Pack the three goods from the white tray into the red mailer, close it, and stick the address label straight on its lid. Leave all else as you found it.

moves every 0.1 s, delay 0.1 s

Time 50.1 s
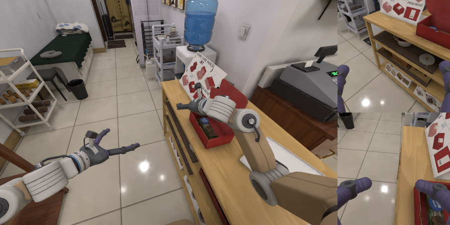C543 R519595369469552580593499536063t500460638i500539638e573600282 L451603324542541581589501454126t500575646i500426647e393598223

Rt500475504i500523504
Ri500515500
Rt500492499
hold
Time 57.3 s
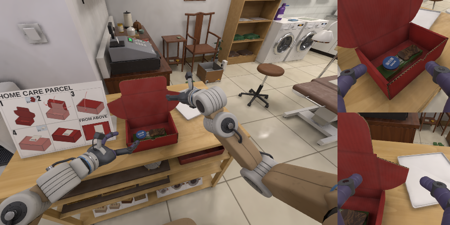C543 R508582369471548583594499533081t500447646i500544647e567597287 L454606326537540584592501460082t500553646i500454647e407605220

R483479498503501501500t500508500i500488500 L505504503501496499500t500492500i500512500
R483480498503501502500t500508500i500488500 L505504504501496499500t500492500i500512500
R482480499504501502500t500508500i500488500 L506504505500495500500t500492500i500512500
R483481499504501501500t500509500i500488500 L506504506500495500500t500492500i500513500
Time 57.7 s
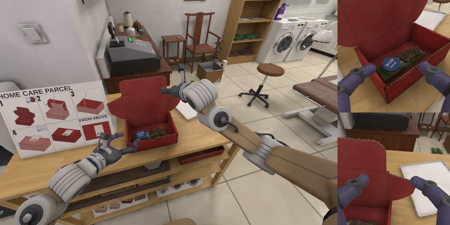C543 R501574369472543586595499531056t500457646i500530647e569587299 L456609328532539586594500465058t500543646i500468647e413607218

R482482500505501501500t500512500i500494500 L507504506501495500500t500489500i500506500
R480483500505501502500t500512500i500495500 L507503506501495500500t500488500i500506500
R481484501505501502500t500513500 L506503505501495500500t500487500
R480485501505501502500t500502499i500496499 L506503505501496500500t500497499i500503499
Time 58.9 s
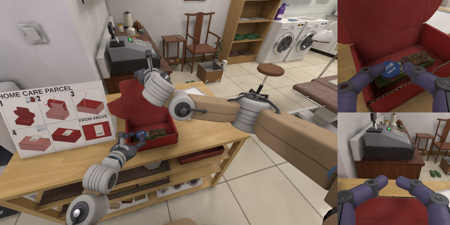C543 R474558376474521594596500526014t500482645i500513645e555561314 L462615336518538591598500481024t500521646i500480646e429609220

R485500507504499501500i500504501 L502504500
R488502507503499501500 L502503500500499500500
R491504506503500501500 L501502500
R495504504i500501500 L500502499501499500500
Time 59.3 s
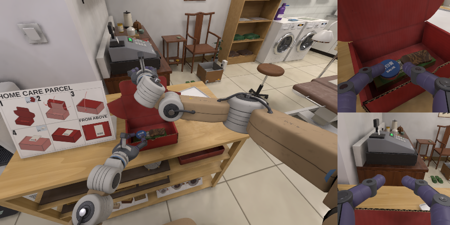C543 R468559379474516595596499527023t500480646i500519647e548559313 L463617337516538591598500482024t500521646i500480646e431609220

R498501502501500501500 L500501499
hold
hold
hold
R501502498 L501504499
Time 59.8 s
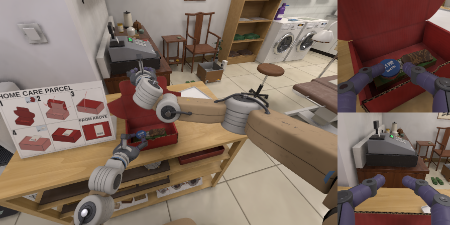C543 R467560381474514596596500526024t500479646i500520647e547560313 L463618337516537591599500483024t500521646i500480646e432609220

R501505498 L501509499
R501505498 L501509498
R501505496501500500500 L500507498
R503506490503500501500e503495502
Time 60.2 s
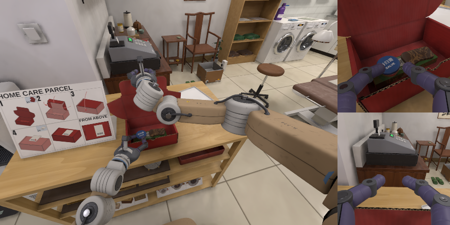C543 R467562380474514595596500526024t500479646i500520647e547560312 L463621337515537592599500483024t500521646i500480646e432609219

R504508484505500501500 L500502499499500500500
R505510481507500502500
R505511481508500502500
R505515481508500502500 L500502498
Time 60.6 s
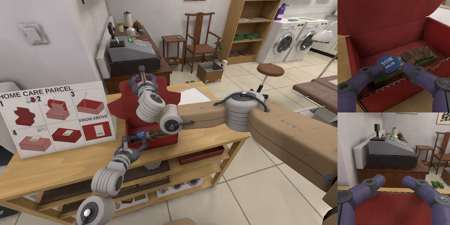C543 R469566375473507596596500527024t500479646i500520647e547557314 L463621337516537592599500483024t500521646i500480646e432609220

R505521483507501501500
R505528484504501500500 Lt500500499
R504528486503501501500
R503522489501501501500e483502493
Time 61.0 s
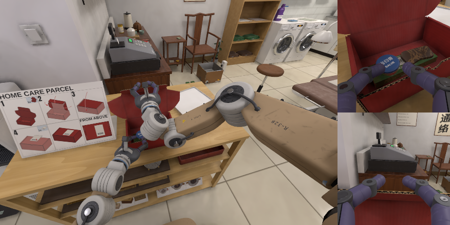C543 R471572368472497596596500528024t500479646i500520647e541552314 L463621337516537592599499483024t500521646i500480646e432609221

R502521491498501500500
R502520494494501498500 Lt500500501
R501515497492501498500
R501510499491501498500
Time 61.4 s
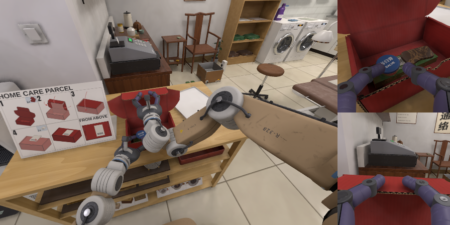C543 R472581365473500596596500527024t500479646i500520646e538554311 L463621337516537591599499483024t500521645i500480646e432609220

R500508499490500497500
R500507500489500497500
R500506501489500497500
R500505502489499497500 L500502499
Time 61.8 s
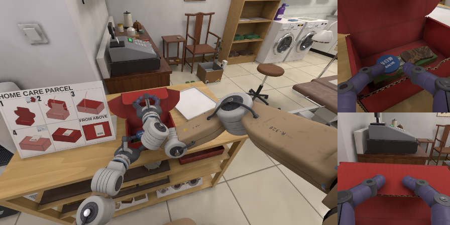C543 R471585365474515596597500526024t500479646i500520646e544560312 L463621337516537591599499483024t500521646i500480646e432609220

R499505503489499497500
R499506505489500497500
R499507506490500497500
R498507508490499497500
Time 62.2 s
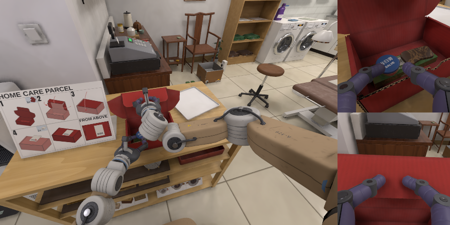C543 R471588366475531592597500526023t500480646i500520646e549569310 L463621337516537591599499483024t500520646i500480646e432609220

R498507509489499497500
R497508512490500497500
R497508514491500497500
R498506509
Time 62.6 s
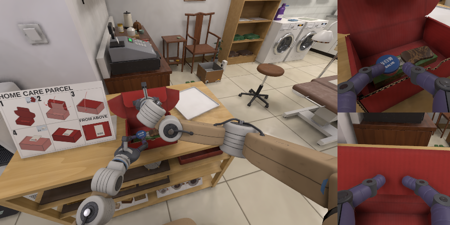C543 R470592371476545586596500526023t500480646i500520646e547577304 L463621337516537591599499483024t500520646i500480646e432609220

hold
hold
Rt500499501
R501499497t500496501i500504501 L500500499t500503500i500497500
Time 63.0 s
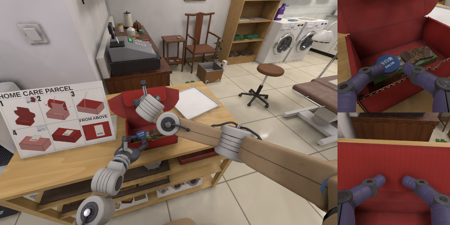C543 R469593373477549584596500527023t500480646i500520646e545578303 L463621337516537591599499483024t500521646i500480646e432609220

R504499486t500495501 L497493499500502501500t500504500
R509499474t500495500i500503500 L493485501500505501500
R517499465500497500500i500502500 L484479506501507500500
R526500465501493500500t500498500i500502500 L475479510501508500500
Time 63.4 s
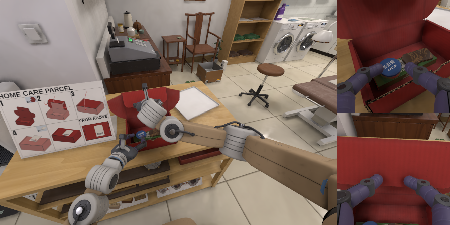C543 R472593365476549584596500528030t500475646i500522647e548579303 L461617337520537591598500479030t500524646i500477646e429609220

R534502480502489500500t500501500 L473483512501508500500t500499500
R539503496503485501500t500502500e554536471 L472487513501507500500
R540501508504484501500i500500501e545545454 L472490514501506500500
R540501516504486500500i500499500e527538454 L473490514500506500500
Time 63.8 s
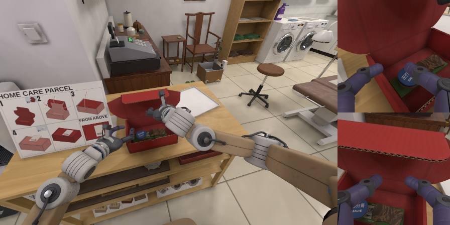C543 R486594359461546579590499544031t500476646i500524647e568586300 L449611343529536589595501469030t500524646i500477646e417606226

R539504521504487500500e518521469 L473491514500505500500
R539506526503485501500e523502490 L470491516500506500500
R541506531502483501500e531487507 L467489519500507500500
R540506535502481502500e531477517 L466488521500508499500
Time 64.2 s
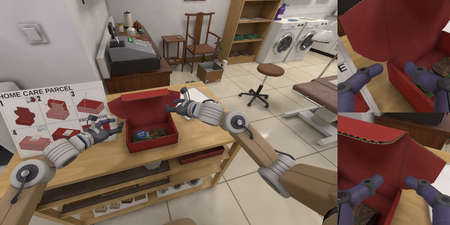C543 R502596369444542572578497562030t500476646i500523647e580596287 L437608350536536586592501461030t500523646i500477646e406600235

R538505538502479503500e524469524 L466486522501509499500
R524504530501478504500 L480484520501510499500
R505502518501478505500 L499483517500510500500
R490500508501482504500 L512488512500508500500
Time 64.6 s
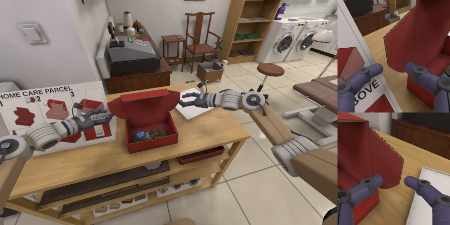C543 R514600383423537552556499583030t500476646i500523647e589585295 L426602359548534581586500449030t500523646i500477646e397588246

R480498500501488503500 L517493508500505500500
R482497496501493501500 L513496503
R491497497
hold
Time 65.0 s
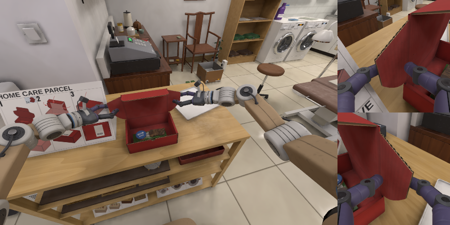C543 R507600383414534539541500591030t500476646i500523647e584577303 L432600362553534578583500444030t500523646i500477646e398583253

L500499499
hold
hold
hold
hold
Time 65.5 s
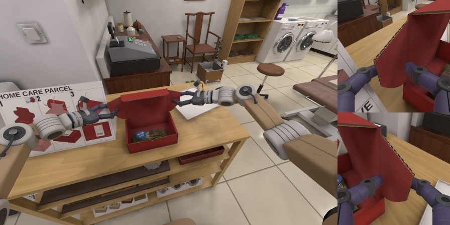C543 R507600383414534539541500591030t500476646i500523647e584577303 L432600362553534578583500444030t500523646i500477646e398583254

R499498498
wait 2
Rt500503500i500497500 Lt500498500i500502500
R500499498500501500500t500506500i500495500 Lt500495500i500505500
Ri500495500 Lt500495500
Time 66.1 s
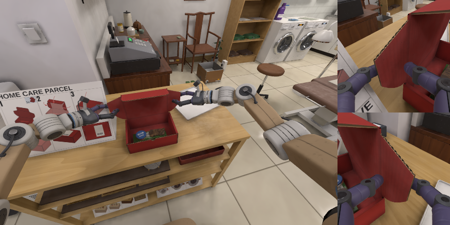C543 R506600383415534539542500591027t500478646i500522647e583577303 L432600362553534578583500444028t500522646i500478646e398583254

Rt500506500i500495500 Lt500495500i500505500
Rt500506500i500495500 L500498499500499500500t500495500i500505500
R499497498500501500500t500506500i500495500 Lt500495500i500505500
Rt500506500i500494500e501498502 Lt500495500i500505500
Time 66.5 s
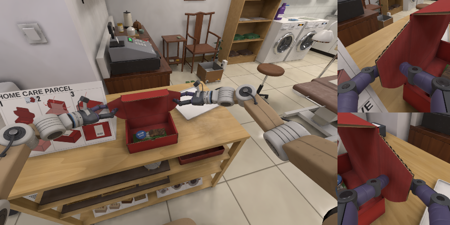C543 R507600383415534540542500591013t500486646i500516647e584578303 L432600363552535578583500444015t500515646i500483647e398583253

R500498498500501500500t500506500i500494500 L501499498500499500500t500495500i500505500
R500499497500504500500t500506500i500494500 L502499497500496500500t500495500i500505500
R499499495500508500500t500505498i500493497 L502499495500492500500t500495500i500505500
R499499492500513500500t500514492i500479489 L503499493501487500500t500499500i500502499
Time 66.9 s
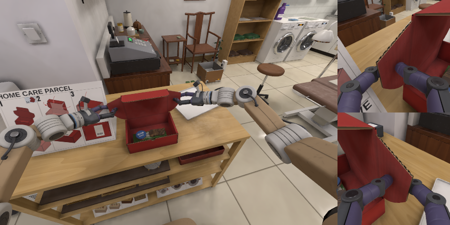C543 R506600383417534544547500588004t500491647i500512648e585579302 L432600362549535580585500448006t500510646i500487647e399585252

R499499491500517500500t500521487i500467479 L504498492501483500500t500492496i500515493
R499498490501519500500t500523486i500465477 L505498492500481500500t500483490i500528484
R499498491501519500500t500523486 L506498493500481500500t500476485i500536476e520519485
R498498490501520501500i500466478 L506498493501480500500i500534478e522517486
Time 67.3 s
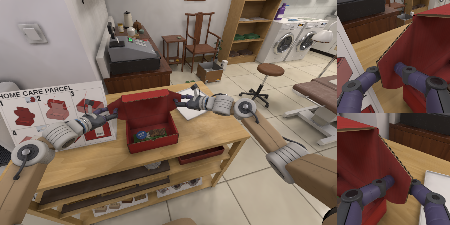C543 R506600380430534562566499575000t500493645i500509646e586589292 L434600360528535589595500470001t500508645i500490646e406594245

R497498490500520501500 L506498492501480500500e524514489
R497498490500519500500 L506498492501480500500i500533479e524509495
R496498490501519500500 L507498493500480500500t500477487
R495498490501518500500 L508498493500482500500
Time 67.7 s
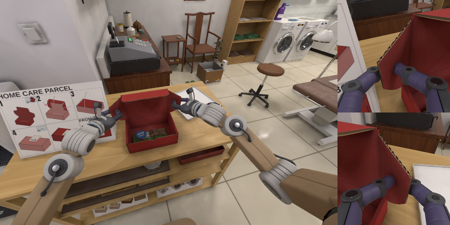C543 R505599377449534579584500554000t500493645i500509646e580598283 L436600358503534594600501497000t500507645i500491646e415600240

R494498490500516500500 L509499493500484499500
R492498490500514500500 L510499495501486500500
R491498490501511500500 L511498496501488500500
R491499491501506500500e485498505 L511498497
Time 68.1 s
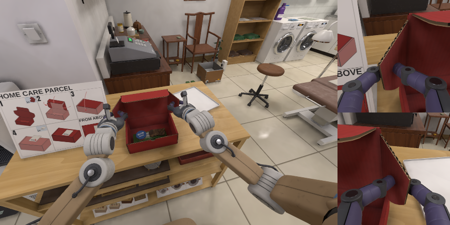C543 R503599373467535588594500535000t500494644i500509645e571602279 L440600355484534593599500517000t500506644i500491645e424600244

R490498492 L511498498
R489497494501498500500 L511498499500502501500
R488497495501495500500t500522487i500469481 L511497501500505501500
R488497496501492500500 L511498502500507500500i500530482
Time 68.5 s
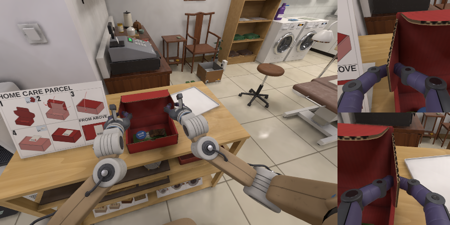C543 R500600370468534588594500534000t500494645i500507644e567602280 L445600355483535592598501518000t500506645i500493644e429599246

R489498496500491500500 L510498502501508499500e491501498
R492498497i500471483 L507498501501506500500
L503498500500503500500t500477486i500528484
hold
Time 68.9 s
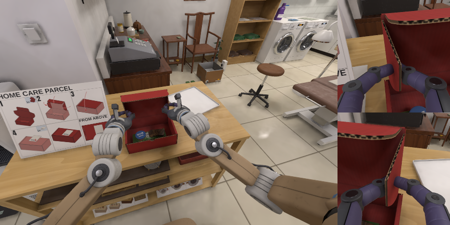C543 R496600370461535585591501541000t500493645i500507644e568602279 L448600356490534593599500511000t500507646i500494644e426599245

hold
R496500494503496501500 L502501496503503500500
R496503491505495502500t500524485i500471484 L502503491506504501500
R496505488506494502500 L502505489506505501500t500476485
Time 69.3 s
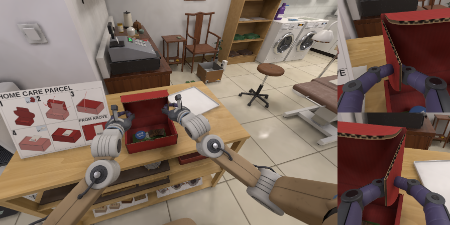C543 R496600369459532585590501543000t500493646i500507644e569602278 L447600355491532594600500509000t500507646i500494644e425600244

R496506487507494502500 L503506489507505500500
R497508487507495503500 L504508489507505500500
R497509486506496503500 L505509488507504501500
R498512485506495503500 L506511487507504501500
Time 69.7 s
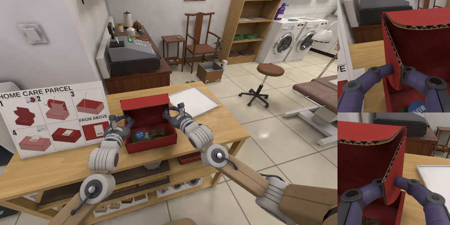C543 R497602365454522586588500547000t500493646i500507644e574604273 L448603351496522597600500505000t500507646i500494644e422603237

R498514485506495503500 L506514487507504500500t500475484i500527485
R498516486506495503500 L506515488507505500500
R498518487506495503500e510500492 L506516489507505500500
R498518489505495502500 L505517491505505500500
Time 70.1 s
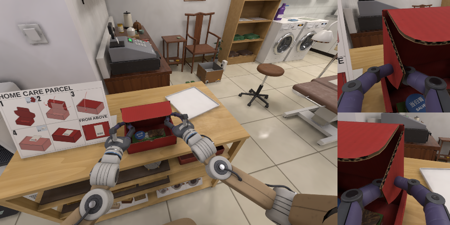C543 R498608360450511586586500550000t500493646i500507644e578606267 L449608346499511599600500501000t500507645i500493644e420606230

R497517491503495501500 L505516493504504500500
R496511494501496501500 L504510496502503500500
R496505496500497500500
hold
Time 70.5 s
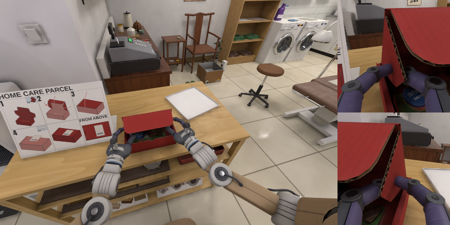C543 R499612358447505585585500553000t500493646i500508645e580606265 L450613344502505600600500498000t500507645i500492644e419607227

hold
Rt500513493i500484493 L502500500
R495500498t500501500i500499500 L500500499
Rt500498500i500502500 L499500499
R498499497t500496500i500503500 L499500499
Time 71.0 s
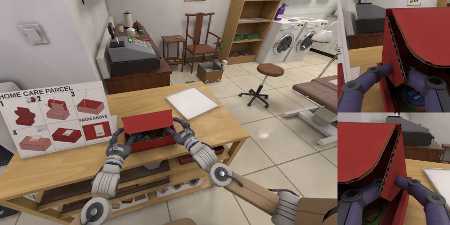C543 R498613357447505584584500554000t500492646i500509645e581606264 L449613344502505600600500498000t500506645i500492644e419607226

R504499487t500487499i500510500 L500499499
R511500474t500478500i500523500
R516495464499495498500i500524499
R517487460499491497500i500519499
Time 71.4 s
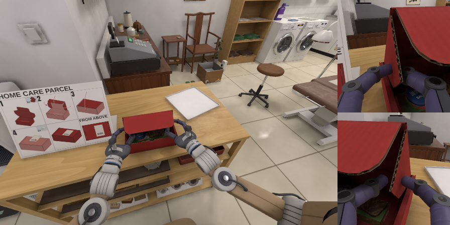C543 R500613351445506584584500555026t500479646i500522646e584606260 L449613343503506600600500497000t500506645i500492644e418607226

R512474466498485496500i500503500e550476507 L500500499
R503463475497479496500i500495501
R495462484496476494500
R490467490496476493500
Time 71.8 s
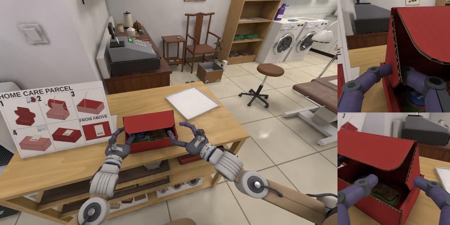C543 R504603337430512570570498571049t500469646i500535646e604597262 L449613344503506600600500497000t500506645i500492644e418607226

R487473497495477491500
R485477502495477490500
R484483506495478488500
R483486510495478487500
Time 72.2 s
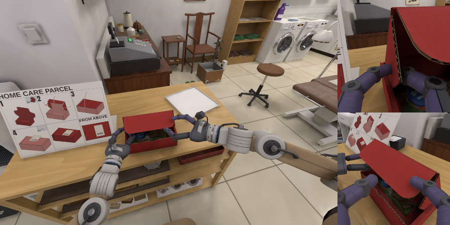C543 R498593334413525543543496590046t500469646i500531646e611581282 L449613343503506600600500497000t500506645i500492644e418607226

R481488513495479486500
R479490515495479485500
R478493516496479485500
R478496516496480485500
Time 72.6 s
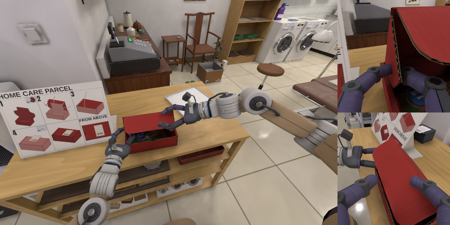C543 R490589338411544513513497599045t500469646i500531646e598569302 L449613343503506600600500497000t500506645i500492644e418607226

R478499517496481485500
R479503516496482486500e432447530 L499500499t500477484i500528486
R484509513497485488500e435450517
R490511512498489491500e437458506
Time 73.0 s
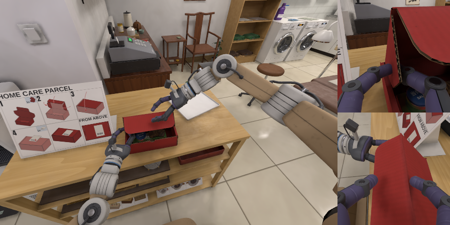C543 R481590344422561484483504598045t500469646i500531646e573551317 L449613343503506600600500497000t500506645i500492644e418607225

R496506509500495495500e457475502
R500500505e483491500
Re495498501
hold
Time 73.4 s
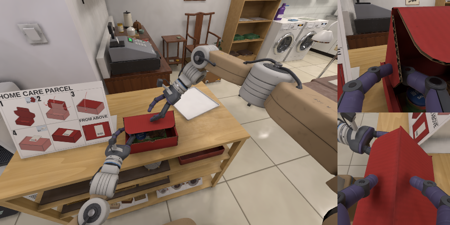C543 R479594348429566476473507596045t500469646i500531646e557540318 L449614343503506600600500497000t500506645i500493645e418607225

hold
R500499498500500500500
hold
R500500498 Lt500486492i500516493
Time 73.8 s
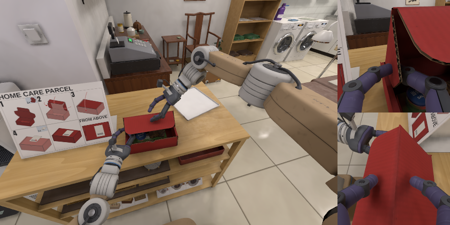C543 R479594348429567476473507596045t500469646i500531646e556540318 L449614343503506600600500497000t500506645i500493645e418607225

R500502497500501500500 L501499499t500499500i500502500
R501504496500502500500 Lt500502500i500498500
R502505497500502500500 L503498500t500503500i500496500
R502505498500502500500 L503498498t500510499i500491500
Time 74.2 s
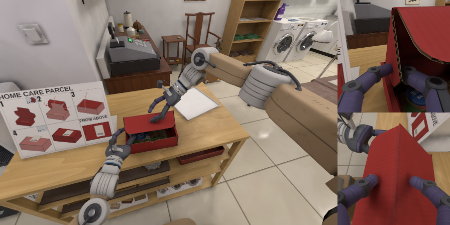C543 R479596348429567477475507596045t500469646i500531646e558542318 L450614343503506600600500497000t500508646i500491645e418607225

R500504497 L502498494t500517501i500482501
R500504496500501500500 L503498487i500481501e496503494
R501503497 L505499477t500509501i500490501
R501502497500501500500 L504500469500501500500i500498500
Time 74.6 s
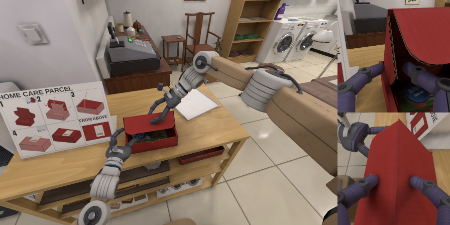C543 R479597348429567478477507597046t500469646i500531646e560544318 L451613340504506600600500496031t500523646i500475646e418607223

R500500497 L501499467498503501500i500502500
Ri500499500 L495498475495506502500
L488498488492509502500
Rt500500501i500498500 L484498499491510503500
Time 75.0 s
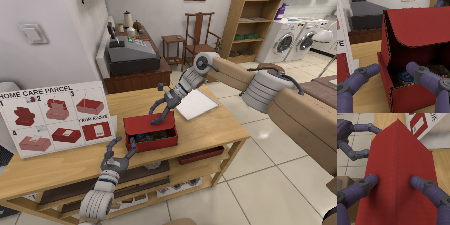C543 R479598348428566479477507597047t500468646i500532647e561545318 L451613328508510599600501492036t500526646i500473646e412607214

L484498505490511503500
Ri500498500 L484497509490511503500
Ri500498500 L485497511490511503500
L485498514489511504500
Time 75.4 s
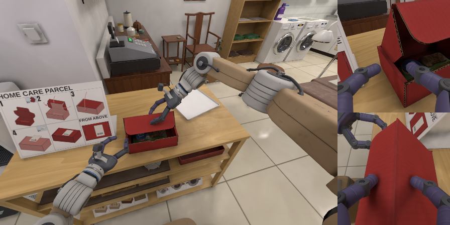C543 R479598348428567479477507597047t500468647i500532647e561545318 L445613329522525594597503476036t500527646i500474646e396600217

L486499517489512504500
Rt500500499i500497500 L487500519489512503500e479470535
L489500522489512503500
Rt500501499 L491502527489511503500
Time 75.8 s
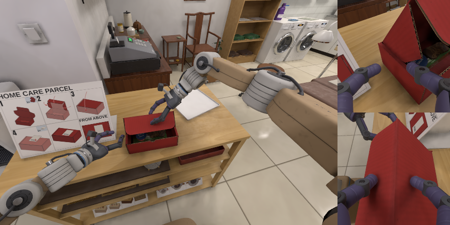C543 R479598348428567479478507597047t500468647i500531647e561545318 L440614336535540585592503461036t500527646i500474646e384589228

L495505532490510503500
L499508530492507502500
L503511520496504501500
L504510510
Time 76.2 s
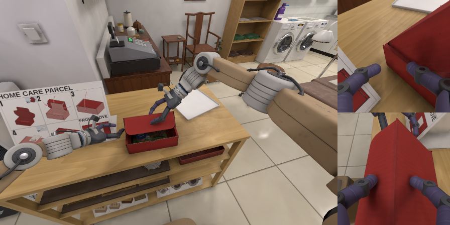C543 R479598348428567479478507597046t500468646i500531647e561545318 L437617349544552573586500448036t500527646i500474646e386581245

Rt500502500 L503504503
L501503500499499501500
hold
hold
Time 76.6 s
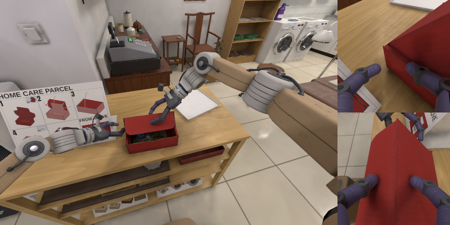C543 R479598348428567479478507597046t500469646i500532647e561545318 L438620352545553572585499447035t500526646i500474646e389580248

R501502497504500501500
R502505497509501502500 Lt500501501
R503507497513501503500i500497500
R502509497516501503500e528518495
